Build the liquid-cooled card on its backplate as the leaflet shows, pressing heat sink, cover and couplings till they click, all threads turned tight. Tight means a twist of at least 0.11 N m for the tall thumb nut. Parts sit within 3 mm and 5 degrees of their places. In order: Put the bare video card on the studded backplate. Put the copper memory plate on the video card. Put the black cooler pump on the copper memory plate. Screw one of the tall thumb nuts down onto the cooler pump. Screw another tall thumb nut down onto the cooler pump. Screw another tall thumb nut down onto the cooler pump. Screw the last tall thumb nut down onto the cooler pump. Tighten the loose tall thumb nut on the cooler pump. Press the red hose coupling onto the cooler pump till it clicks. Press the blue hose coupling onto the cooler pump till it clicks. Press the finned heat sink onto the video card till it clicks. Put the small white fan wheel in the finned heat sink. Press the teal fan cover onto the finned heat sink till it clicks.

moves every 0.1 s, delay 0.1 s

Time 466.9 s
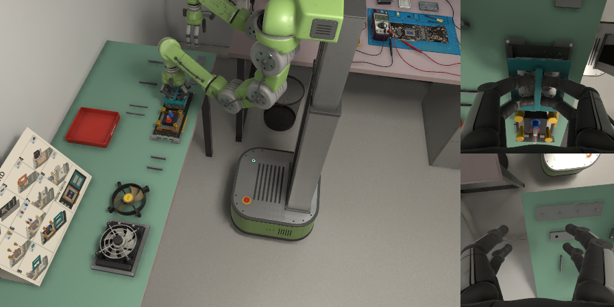C556 R459797615500600500476500403093t519446647i518554647m482554647r482446646e526758583 L440815540500600500599500485004t518511630i518491629m482491630r482510630e501770497

hold
L500501499
L500503498
L500505499
L501505499
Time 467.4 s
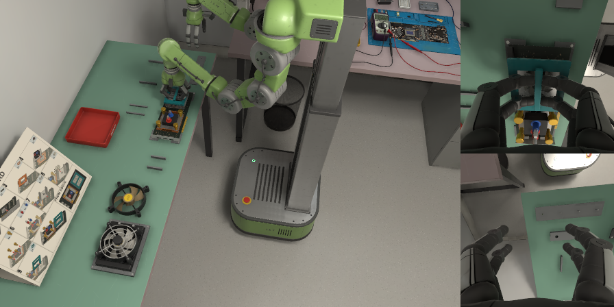C556 R459797615500600500476500403093t519446647i518554647m482554647r482446646e526758583 L440816541500600501599500485004t518511630i518491629m482491630r482510630e501770496

L501504500
L501505499
hold
L501499499
hold
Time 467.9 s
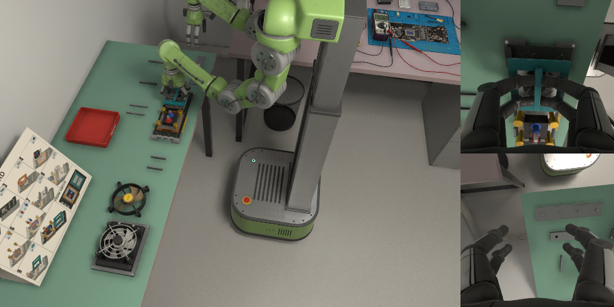C556 R459797615500600500476500403093t519446647i518554647m482554647r482446646e526758583 L439817541500600501599500485004t518511629i518491630m482490630r482510629e501770497

hold
hold
hold
hold
L501500499
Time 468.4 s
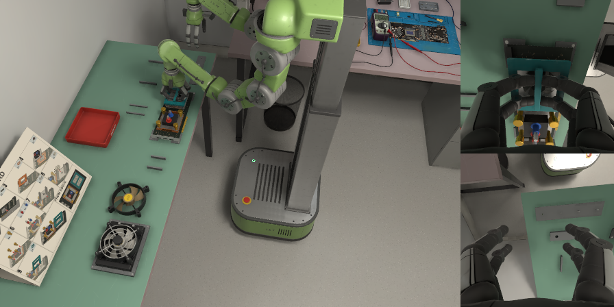C556 R459797615500600500476500403093t519446647i518554647m482554647r482446646e526758583 L439817541500600501599500485004t518511630i518491630m482491630r482510629e501771497

L502500499500500501500
hold
hold
L501500499
L501501499
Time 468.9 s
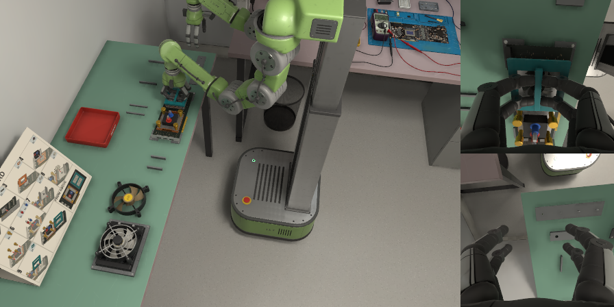C556 R459797615500600500476500403093t519446647i518554647m482554647r482446646e526758583 L440817540499600501599501485004t518511630i518491630m482491630r482510629e502771496

L500502499
L500502499
L501502499
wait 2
L501503498t500487491i500520485m500521486r500479487
L501504498i500521485r500478486
L502506498
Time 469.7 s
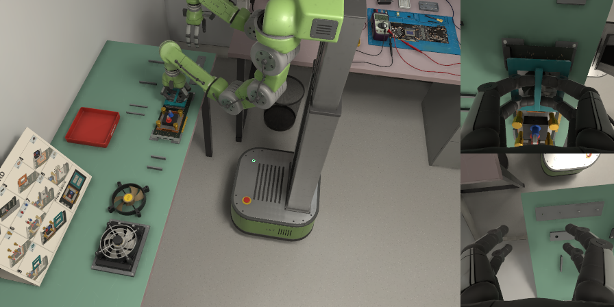C556 R459797615500600500476500403093t519446647i518554647m482554647r482446646e526758583 L440818540499600501599501485003t518511629i518491629m482491630r482510629e502771496

L502507497
L502507497
hold
hold
L501505498
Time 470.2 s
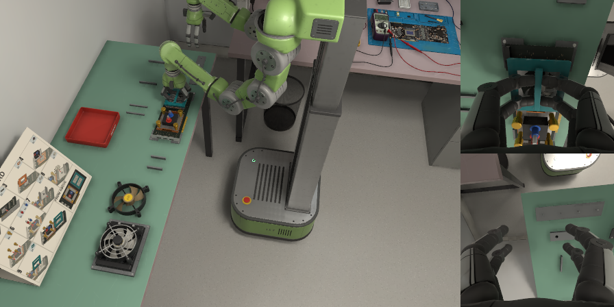C556 R459797615500600500476500403093t519446647i518554647m482554647r482446646e525758584 L440819540499600500599501485003t518511629i518491629m482491630r482510629e502771496

L501503498
L501501499
L501499499
hold
hold
Lt500490493i500516489m500517489r500483490
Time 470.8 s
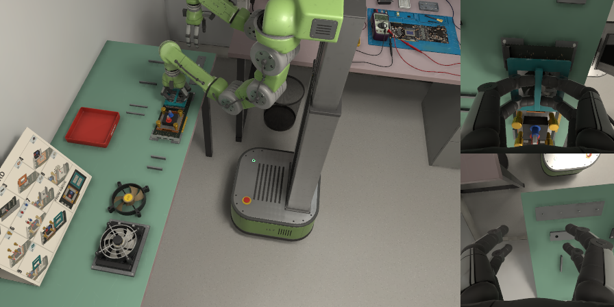C556 R459797615500600500476500403093t519446647i518554647m482554647r482446646e526758584 L440819540499600500599501485003t518511629i518491629m482491630r482510630e502771496

Lt500496498i500506497m500506497r500494497
Lt500501500i500501500m500501500r500500501
Lt500501500i500499500m500499500r500501500
Lt500502500i500499500m500499500r500501500
Lt500502499i500498499m500498499r500502499
Lt500505499i500494499m500494499r500505499
Lt500505500i500492500m500493500r500506500
Lt500503501i500494501
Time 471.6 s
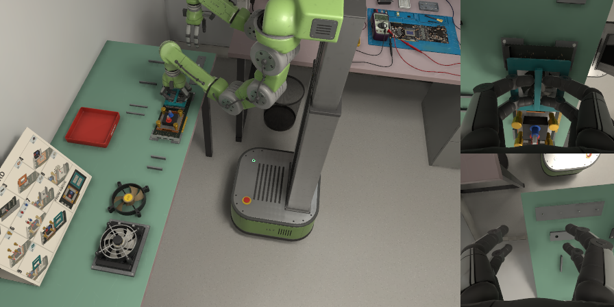C556 R459797615500600500476500403093t519446647i518554647m482554647r482446646e526758583 L440819540499600501599501485014t518516629i518486629m482486630r482515630e502771496

Li500497501m500498501r500502501
hold
hold
Lr500501501
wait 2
L501486499t500505500i500495500m500495500r500507500
L501472497t500511500i500489500m500489500r500514500
L501464486500498501500t500515503i500484504m500484503r500517503
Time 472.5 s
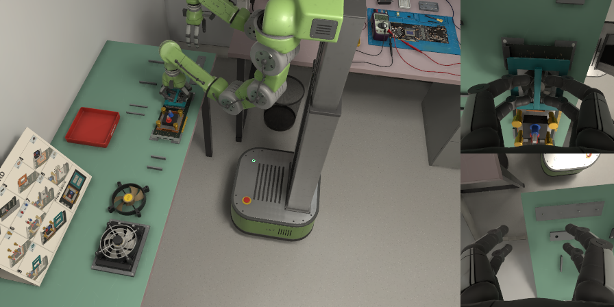C556 R459797615500600500476500403093t519446647i518554647m482554647r482446646e526758583 L440816540499600500599501485022t518519630i518481630m482481631r482519631e502771496

L501465471500495500500t500514508i500482511m500482511r500517511
L501476455500493499500t500516515i500481515m500481515r500517515
L500489442500492499500t500514513i500485512m500485512r500513512
L500495436500491500500i500492506
L500497435499490500500r500503502
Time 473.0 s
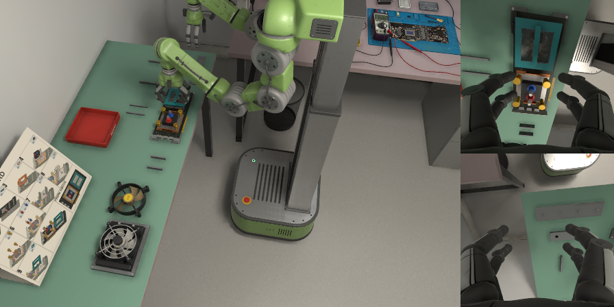C556 R459797615500600500476500403093t519446647i518554647m482554647r482446646e526758584 L440802525499600501600501492067t518540642i518457643m482457643r482543643e505767489

L500497436499490499500
L500497436499491499500t500502499
L500497436499491500500
L500497435499491500500t500501500
L500496435499491499500
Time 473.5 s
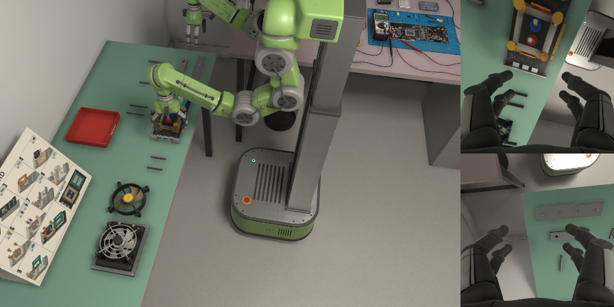C556 R459797615500600500476500403093t519446647i518554647m482554647r482446646e526758584 L439800487499600502599501512079t518548646i518452647m482452647r482548647e511766478

L500496435498490499500
L500497436498490500500
L500497438499491500500
L501497448499493500500
L501497462499494500500
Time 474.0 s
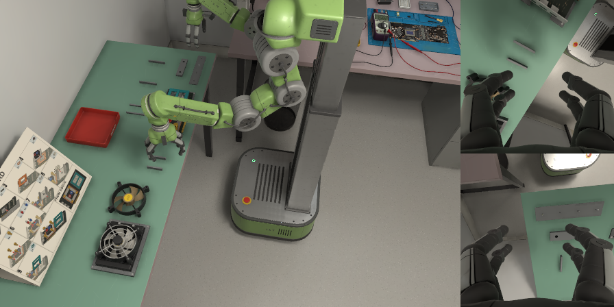C556 R459797615500600500476500403093t519446647i518554647m482554647r482446646e526758584 L439798456499600501596500528080t518548647i518452647m482452647r482548647e509763470

L501499479
hold
hold
hold
L501499500
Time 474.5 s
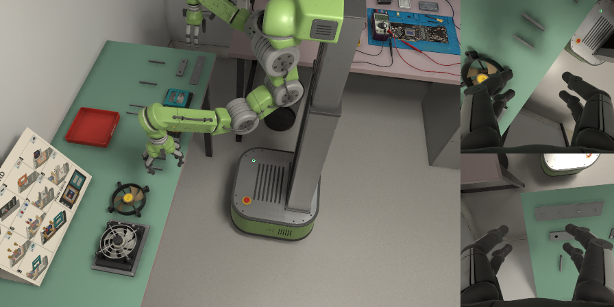C556 R459797614500600500476500403093t519446647i518554647m482554647r482446646e526758584 L439798442499600501594500534080t518548647i518452647m482452647r482548647e507763467

hold
hold
hold
hold
hold
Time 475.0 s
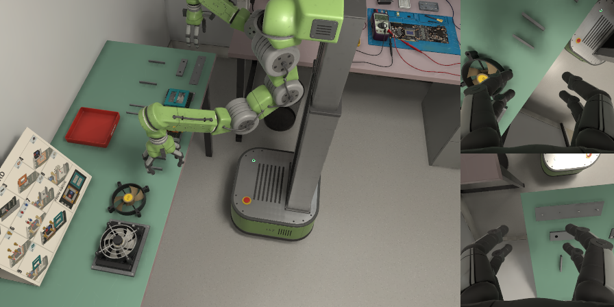C556 R459797614500600500476500403093t519446647i518554647m482554647r482446646e526758583 L439798442499600500594500534080t518548647i518452647m482452647r482548647e507763467

hold
hold
hold
hold
hold
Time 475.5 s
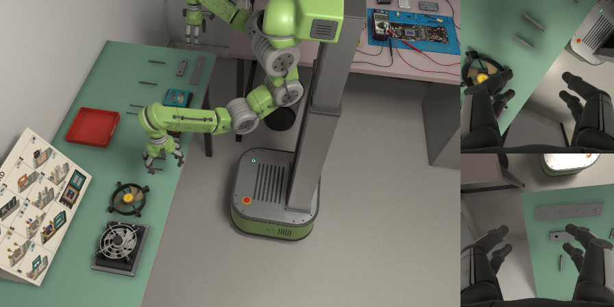C556 R459797615500600500476500403093t519446647i518554647m482554647r482446646e526758583 L439798442499600500594500534080t518548647i518452647m482452647r482548647e507763467

done
